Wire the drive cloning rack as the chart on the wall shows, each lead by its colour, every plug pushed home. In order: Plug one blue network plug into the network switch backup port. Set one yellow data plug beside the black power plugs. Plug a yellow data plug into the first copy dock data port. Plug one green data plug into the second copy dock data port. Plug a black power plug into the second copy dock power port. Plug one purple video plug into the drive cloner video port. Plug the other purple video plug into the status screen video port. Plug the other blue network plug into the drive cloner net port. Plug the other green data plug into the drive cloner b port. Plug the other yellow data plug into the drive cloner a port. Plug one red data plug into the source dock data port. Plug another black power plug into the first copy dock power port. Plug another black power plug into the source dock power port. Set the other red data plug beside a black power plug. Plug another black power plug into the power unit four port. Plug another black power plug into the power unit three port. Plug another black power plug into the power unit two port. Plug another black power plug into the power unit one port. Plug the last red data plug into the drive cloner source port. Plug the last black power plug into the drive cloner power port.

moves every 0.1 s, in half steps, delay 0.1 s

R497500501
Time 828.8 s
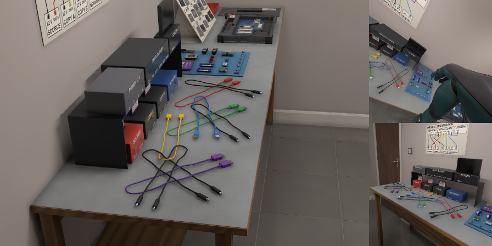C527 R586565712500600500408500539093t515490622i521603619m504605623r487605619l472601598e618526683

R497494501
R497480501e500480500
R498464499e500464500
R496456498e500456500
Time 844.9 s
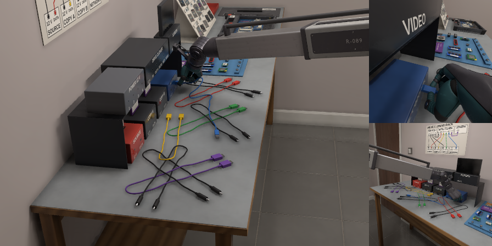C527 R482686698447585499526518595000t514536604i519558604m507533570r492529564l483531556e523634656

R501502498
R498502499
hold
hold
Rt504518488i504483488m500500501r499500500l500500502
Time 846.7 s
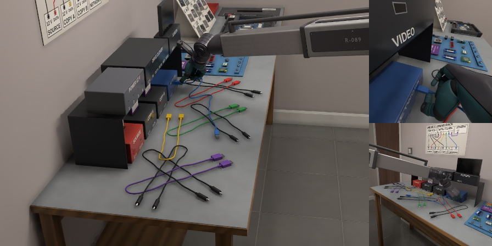C527 R488681696447585500525516595007t518529604i518566605m507536587r491532579l482532570e528629653

R554464488513494493500
R543472491512494495500
R528482495509496496500
R513492498
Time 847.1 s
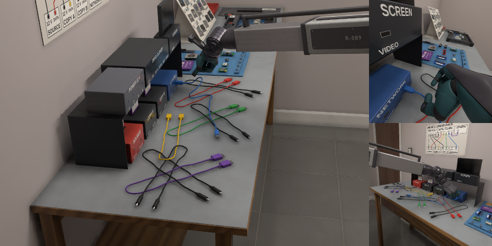C527 R499673694451587505522506597006t518530604i518566605m507536587r491532578l482532570e539624647

hold
hold
B500499500
B502492500
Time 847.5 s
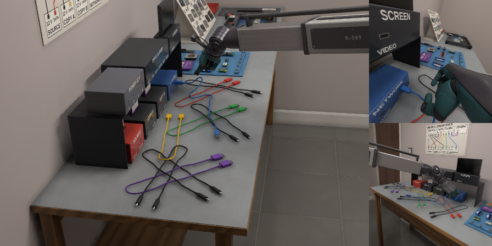C527 R501672694452587507521504598006t518530604i518566605m507536587r491532578l482532570e540623646

B504479500
B507465500
R502504508 B509453500
B511445500
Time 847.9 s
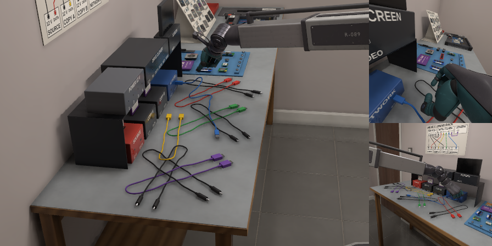C527 R503672704452587507521504598006t518530604i518566605m507536587r491532578l482532570e542623654

B511442500
B510444500
B509450500
B508460500
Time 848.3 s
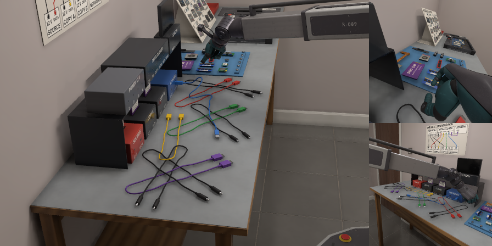C527 R507672725452587507521504598006t518530604i518566605m507536587r491532578l482532570e547623677

B505474500
hold
hold
hold
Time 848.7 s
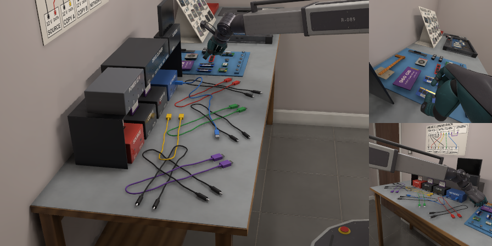C527 R510672737452587507521504598006t518530604i518566605m507536587r491532578l482532570e549623689

hold
R499502502
R496500491500496500500
R495500479499490497500
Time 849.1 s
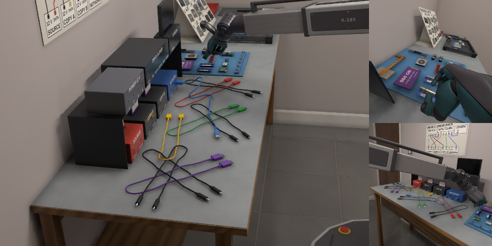C527 R510672737452587507521504598006t518530604i518566605m507536587r491532578l482532570e549623689

R492502468499484497500
R490504460499478497500
R486504449500472496500
R483504439498468495500
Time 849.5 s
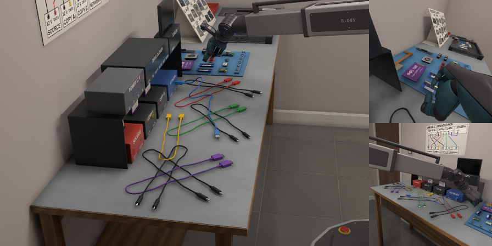C527 R508672729453588500508504600006t518530604i518566605m507536587r491532578l482532570e551623685

R481504431499466493500
R482506429501464494500
R482506429501462494500
R482506429498462495500
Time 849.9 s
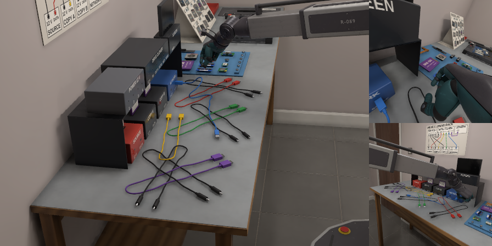C527 R505673714459591490483503599006t518530604i518566605m507536587r491532578l482532570e552623678

R482506429500462496500
R482506429501462494500
R480504428501462494500
R480504428501462494500
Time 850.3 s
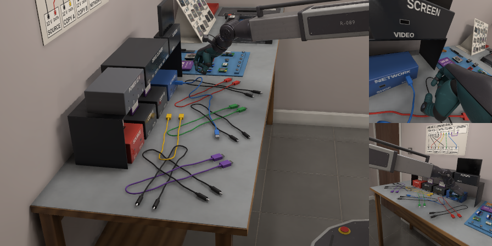C527 R501675698467593481457503590006t518530604i518566605m507536587r491532578l482532570e552623670

R483506427503462495500
R481506426503462495500
R480506428503462495500
R480506428503462495500
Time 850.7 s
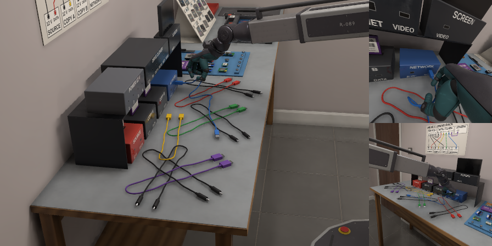C527 R498676682477594476435503576006t518530604i518566605m507536587r491532578l482532570e551623663

R482506429502462496500
R480504428502462496500
R480504428503462495500
R480506428505462496500
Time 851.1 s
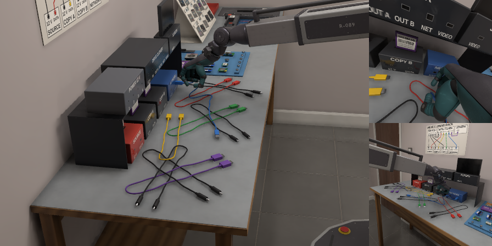C527 R495677669486596474419504558006t518530604i518566605m507536587r491532578l482532570e547623656

R480506428504462497500
R482506429504462497500
R482504429504464497500
R481506431505464498500
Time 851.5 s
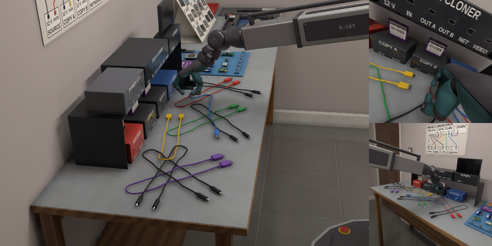C527 R491678651497597476405505531006t518530604i518566605m507536587r491532578l482532570e542623649

R484510441504468500500
R487516452503474499500
R493526471500484500500
R496532486
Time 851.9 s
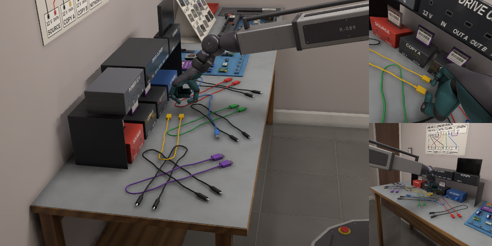C527 R488681639502598479401505510006t518530604i518566605m507536587r491532578l482532570e537624642

R499522497
hold
R501500503500500500500
hold
R499500502
hold
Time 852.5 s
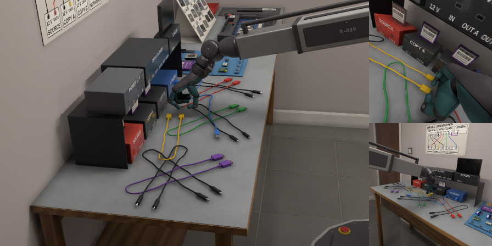C527 R488685638503598479400504509006t518530604i518566605m507536587r491532578l482532570e537628641

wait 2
R492508498500502500500t499496500i499504500
R486516492
R484526491500502500500
R488532493i500501500
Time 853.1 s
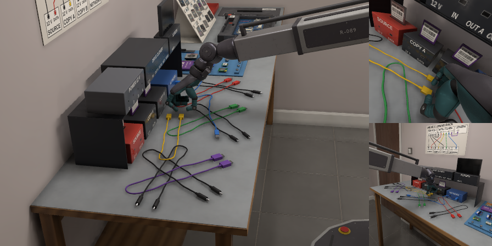C527 R486687637502598479401504510011t517526604i517569605m507536587r491532578l482532570e535630640

R493532496
R498524499
R500514500
hold
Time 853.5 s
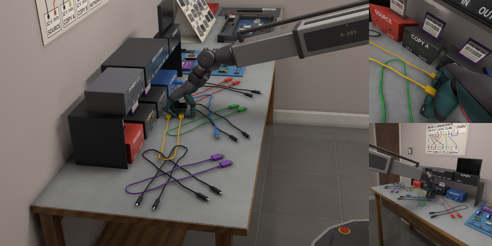C527 R485692636502598479401504510012t517526604i518569604m507536587r491532578l482532570e534635639

hold
Rt501502500
R501506503499500497500t501505500i500497501
hold
Rt500504500i500497501
R500504500i500497501
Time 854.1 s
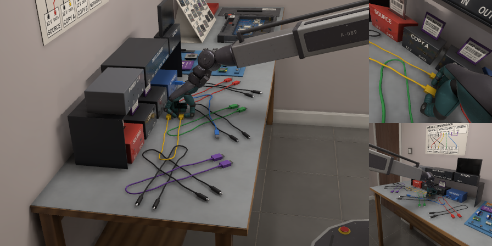C527 R485692637502598479401504510009t518529604i518568604m507536587r491532578l482532570e534635640

R500504500i500497501
Rt500502500i500496501
Rt500502500i500496500
Rt500503500i500496500
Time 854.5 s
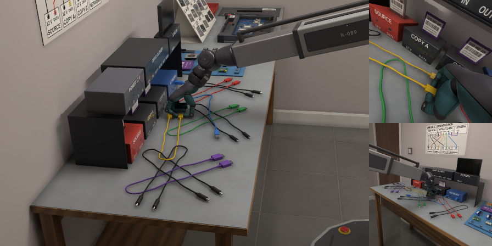C527 R485692637502598479401504510003t517532604i518563604m507536587r491532578l482532570e534635639

Rt500502498i500497498
Rt501510494i502490494m500499496r500499496l501499498
Rt502517490i503484490m500498496l502499496
Rt503518490i504483489m500498496r500499496
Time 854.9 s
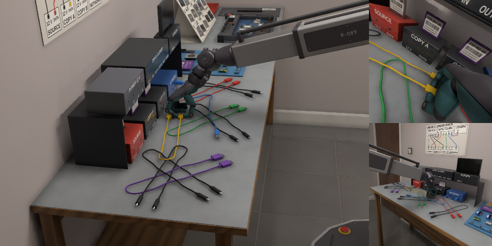C527 R485693637502598479401505510000t517533603i519561603m507536586r491531578l482532570e533635639

Rt502518491i503484491m500498496r500499496l502500496
Rt502520489i502483490m500498496r500499496l501499496
R500504500m500499496r500499496
Ri503483489m500499496r500499496l501499496
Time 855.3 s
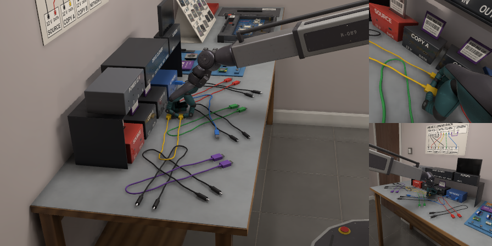C527 R485693637503598479401505510000t518534604i519560603m507534581r491530573l483531564e533635639

R499506502m500499496r500499496l501500496
Rm500499496r500499496
Rm500499496r500499496l500500498
Rm500499496r500500496l500500498
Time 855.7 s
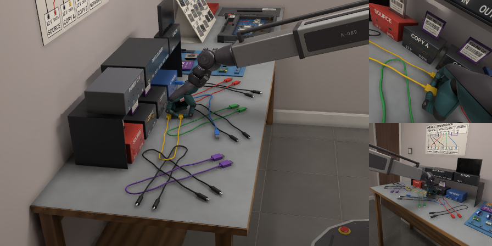C527 R485693637503598479401505510000t518534604i520560603m507532576r492529569l484530559e533635640

R500504500
R500492500t503519488m500500497r500500496l500501499
R503478499500502500500
R514458499500508500500t503518488i503485490m500501498r500500497
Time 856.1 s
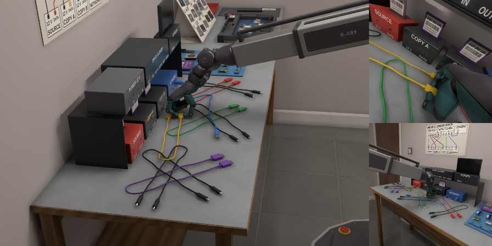C527 R485691636503598479401505510000t518534604i520560603m507532572r492529566l483531557e534635639

R526446494500514500500t502513492i502489494m500500498r500500497l501500499
R538450480500522500500t501509495i501493497
R544462465500530500500t501511493i501491495m500500499l501500500
R544478456500538500500t501513492i499488493
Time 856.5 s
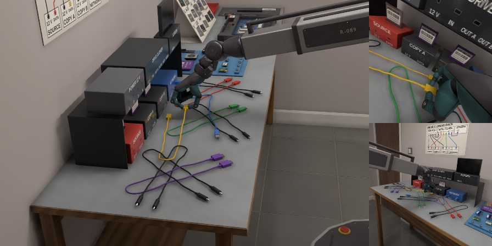C527 R490683634500598479402505520000t518534605i522560604m507532570r492528564l483531555e540626635

R543492450500540500500t502515490i502486491
R540500447500540500500t502516489i503484490l500500502
R540500447500540500500t502518488i504483489
R540500447501540498500t502519487i504482488m500500501
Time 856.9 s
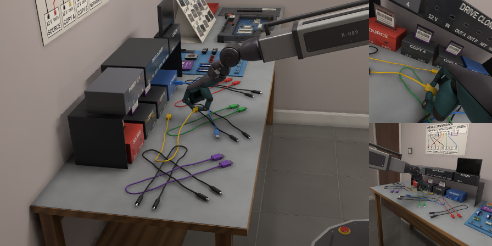C527 R500680622493598480413504550000t518534604i519560604m507532569r492528564l483531556e551623619

R540502447499540497500
R540502447498540499500
R540502447500540500500
R538500446500540500500
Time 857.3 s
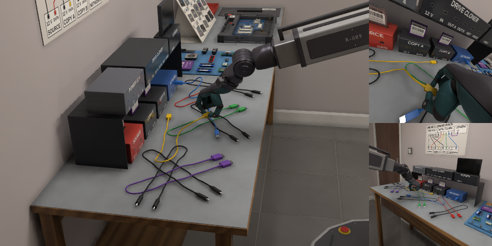C527 R508679611487598482431504573000t518534604i519560604m507532570r492528564l483531556e559623602

R537500447501540498500
R540500447499542497500
R540502447498542499500
R538502446498540499500
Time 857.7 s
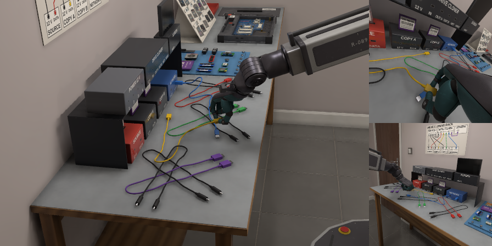C527 R517679600483598487456504590000t518534605i519560604m507532570r492528564l483531556e564622586

R538502446499540497500
R538502446499540497500
R538502446499540497500
R537504447499540497500
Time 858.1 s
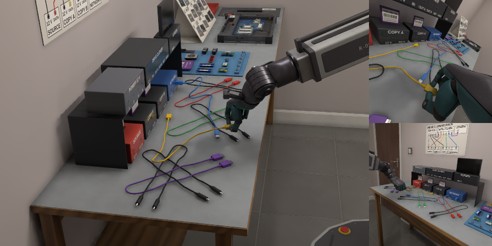C527 R525679588479598493483504599000t518534605i519560604m507532570r492528564l483531556e567622572

R535508451499540497500
R527520462499538497500
R517534477497536496500
R507546490497532496500
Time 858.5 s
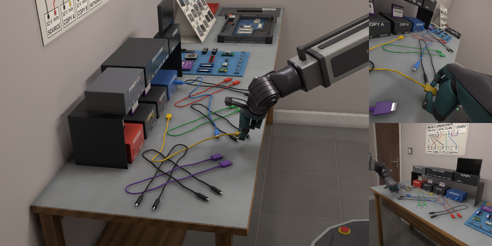C527 R531681580477597499508503600000t518534605i519560604m507532570r492528564l483531556e566624560

R502550496498524499500
R498544499498514499500
R499532502
R499518502t502518488i503485490
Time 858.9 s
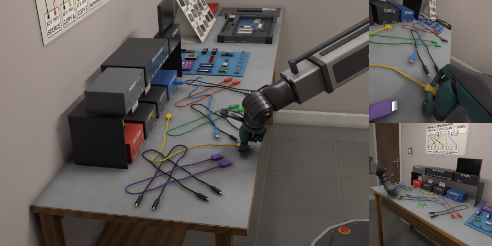C527 R532691578478598502526504596000t518534605i519560604m507532570r492528564l483531556e562632557

Rt501513491i502489494m500500499l501500500
hold
Rt501515490i502487492
Rt501512493i502489494r500500499
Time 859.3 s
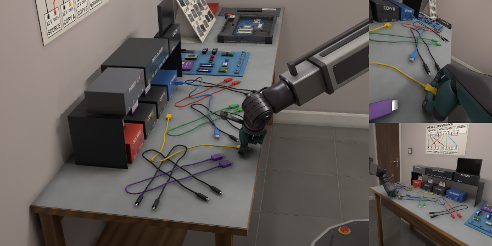C527 R532692578478598502526504596000t518534604i519561604m507532569r492528563l483531556e561633557

Rt500504498i500496498r500500499
Rt500499500i497500500r500500501l500500501
Rt500499500i499501500r499500500l500500501
Rt500499500r499500500l500500501
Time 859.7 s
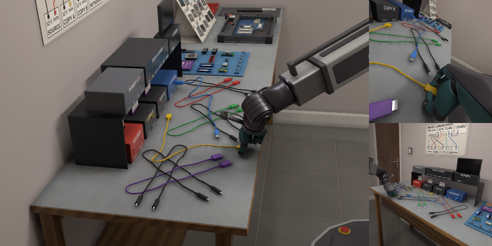C527 R532692578478598502526504596000t518534604i519561604m507532569r492528564l483531556e561633557

Rt500499500i499501501r500500499l500500499
Rt500496500i499503501l501500500
Rt499493501i499506502m500500505r500500503l501500504
Ri499508502m500502510r500499505l500500505
